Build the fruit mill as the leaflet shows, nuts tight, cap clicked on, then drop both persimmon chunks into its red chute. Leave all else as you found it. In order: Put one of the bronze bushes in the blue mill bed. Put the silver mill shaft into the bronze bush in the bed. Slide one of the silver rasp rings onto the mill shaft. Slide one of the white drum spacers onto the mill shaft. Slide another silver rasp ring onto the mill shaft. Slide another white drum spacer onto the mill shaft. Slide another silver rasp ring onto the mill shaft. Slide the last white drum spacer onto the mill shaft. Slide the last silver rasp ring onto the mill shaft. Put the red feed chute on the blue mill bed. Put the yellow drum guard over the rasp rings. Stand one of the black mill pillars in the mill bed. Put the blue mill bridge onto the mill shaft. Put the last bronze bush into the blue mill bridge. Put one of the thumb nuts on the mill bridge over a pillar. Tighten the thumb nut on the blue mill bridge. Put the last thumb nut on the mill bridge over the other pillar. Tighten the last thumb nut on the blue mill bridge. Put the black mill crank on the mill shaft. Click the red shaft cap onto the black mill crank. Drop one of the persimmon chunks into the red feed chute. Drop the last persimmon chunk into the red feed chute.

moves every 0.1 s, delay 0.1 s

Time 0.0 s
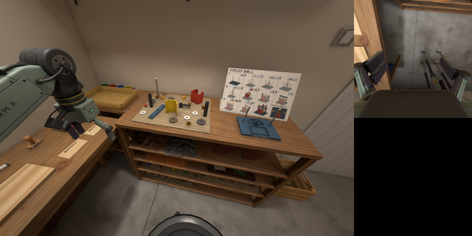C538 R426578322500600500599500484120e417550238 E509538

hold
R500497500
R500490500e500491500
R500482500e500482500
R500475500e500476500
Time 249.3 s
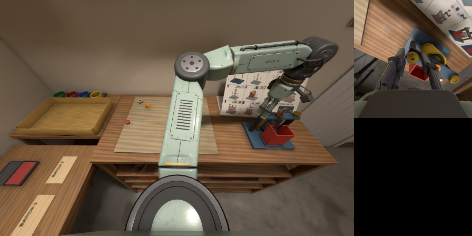C548 R599593342500600500580500559038e510543330 E500549

R500500500500461500500
R500499500500482500500
R500500500500494500500
hold
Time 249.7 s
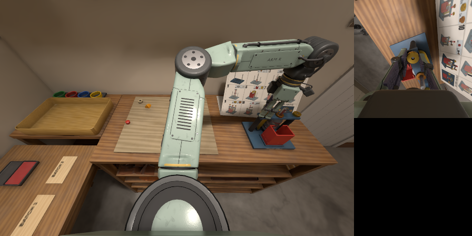C548 R599593342500600500535500594028e510540329 E500549

hold
R500500501500516500500
R500500501500533499490e499507503
R500500501500547499500
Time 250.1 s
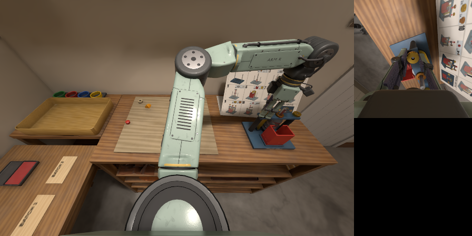C548 R599593342500600500541500591027e510541329 E500549

R500500501500556500500e500512505
R501500501500560500500
R501500501500561499500e501511504
R501500501500561499500
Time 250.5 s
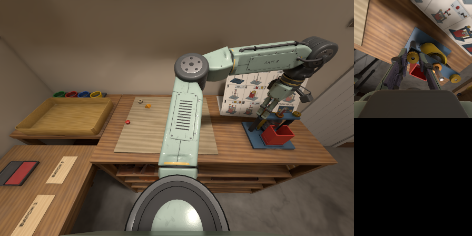C548 R599594342500600500592500539027e510546331 E500549

R501500501501560499500
R501500500501562499500e502512504
R501500500500562499500
R501500500500562499500e500508502
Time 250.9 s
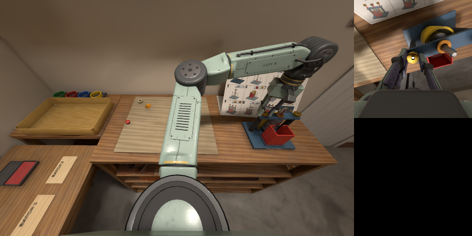C548 R599593342500600500589500455027e511550333 E500549

R501500500500561499500
R501500500500561499500e500508502
R501500500500560499500e499502501
R501500500500560499500e498495499
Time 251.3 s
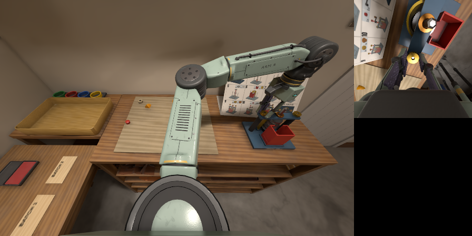C548 R599593342500600500522500402027e511554334 E500549

R501500500500561499500
R500500500500562499500e500507502
R500500500500560500500e499499500
R500500500500561500500e497492498
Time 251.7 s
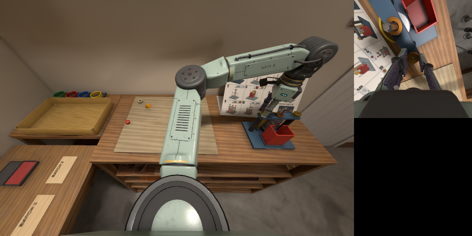C548 R599593342500600500440500420027e511554334 E500549

R500500500500560500500
R500500500500561500500e500505501
R500500500500560500500e500499500
R500500500500560500500e499495499
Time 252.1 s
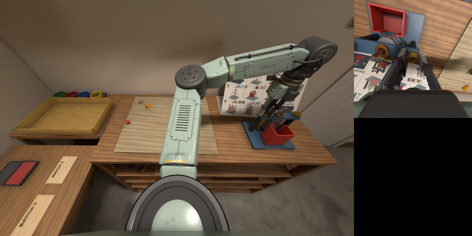C548 R599593342500600500400500494027e511554334 E500549

R500500500500560500500e500500500
R500500500500562500500
R500500500500558500511e503509502
R500500500500538500500
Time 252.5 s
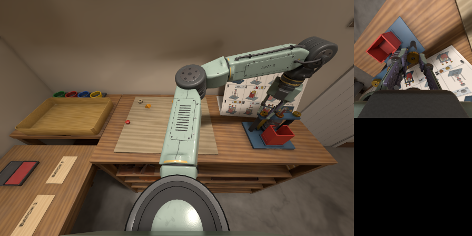C548 R599594342500600500432500573027e511555334 E500549

R500500500500519500500
hold
hold
hold
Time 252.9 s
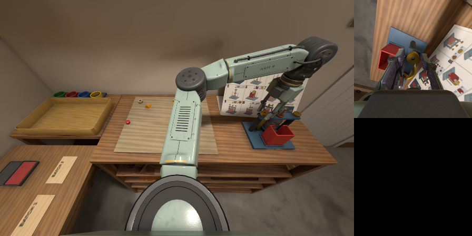C548 R599594342500600500462500592038e512556334 E500549

R500500500500500500500
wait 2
R500500500500484500500e499495499
R500500500500467500500
R499500500500453500500e497491498
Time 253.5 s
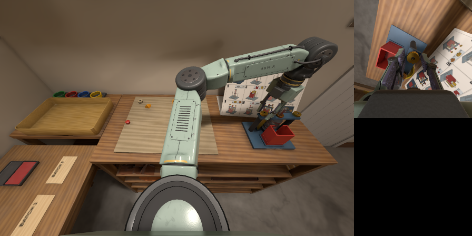C548 R599594342500600500449500586038e512555334 E500549

R499500500500445500500
R500500500500441500500e498491498
R500500500499439500500
R500500500499439500500e498489497
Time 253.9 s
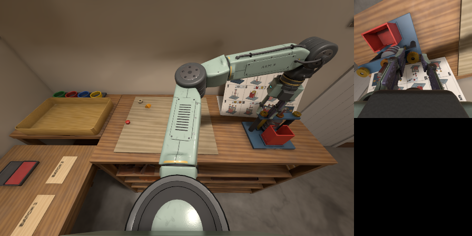C548 R599594342500600500403500525038e511552333 E500549

R500500500500439500500
R500499499500439500500e498487496
R500500499500440500500
R500500500500439500500e499487496
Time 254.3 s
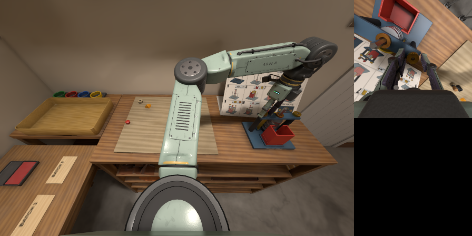C548 R599594342500600500419500442038e510548332 E500549

R501500500500439500500
R500499500500439500500
R500500500500440500500e500499499
R500500500499440500500
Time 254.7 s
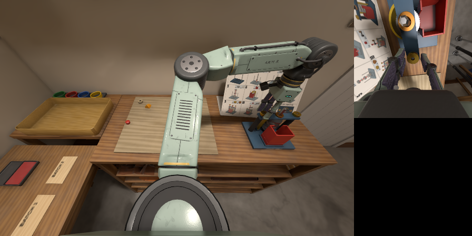C548 R599594342500600500493500400038e510544331 E500549

R501500500499440500500
R501500500500439500500e500499500
R500500500500439500500
R500501500500440500500e500504502
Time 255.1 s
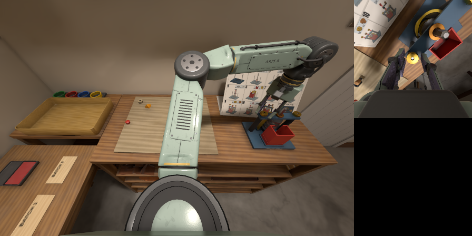C548 R599594342501600500572500430038e510543330 E500549

R500500501500440500500
R500500500500440500500
R500499500500440500500e500501500
R500500500500440500500
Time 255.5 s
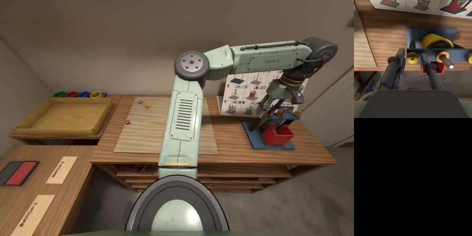C548 R599594342500600500600500510038e510543330 E500549

R500501501499440500500e500501500
R500500500500439500500e500500500
R499500500500443500482
R500500500500461500500
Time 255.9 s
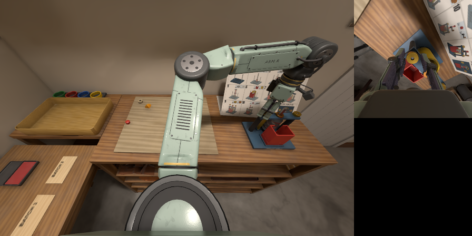C548 R599594342500600500557500582038e510543330 E500549

R500500500500482500500
R500500500500495500500
hold
hold
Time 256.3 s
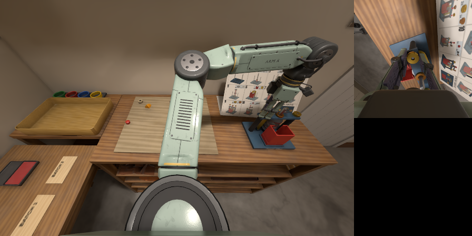C548 R599594342500600500535500594028e510542330 E500549

R501500500500516500500
R501500500500533500490e501505502
R501500500500548500500
R501500500500555500500e501511504
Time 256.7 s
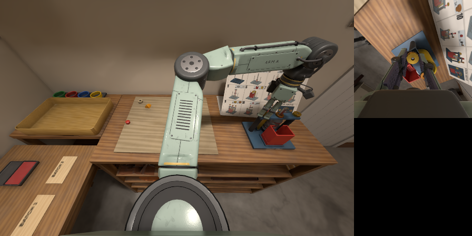C548 R599594342500600500561500579027e510544331 E500549

R501500500500560499500
R501500500500560499500e501512504
R501500499500560500500
R501500499500560500500e502509502
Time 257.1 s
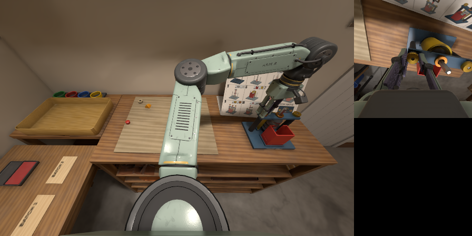C548 R599594342500600500600500506027e510549332 E500549

R500500499500561500500
R500500499500560500500e500508502
R500500499500562500500
R500500500500561500500e501508502
